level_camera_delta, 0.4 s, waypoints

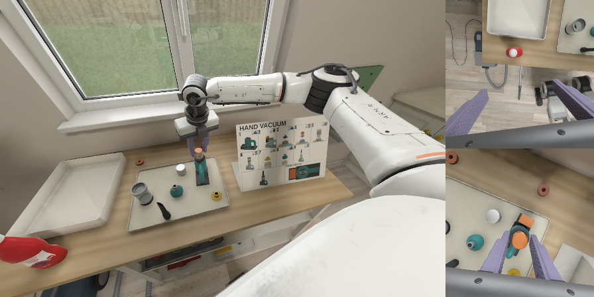R -94 400 417, -11 98 19, 87 0 49, 40. L -455 199 42, 0 100 0, 88 0 48, 128. Base. Head -28 43. Camera 1208, 0 68 73, 100 0 0

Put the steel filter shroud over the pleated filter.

R499488500500500500505 L500500500
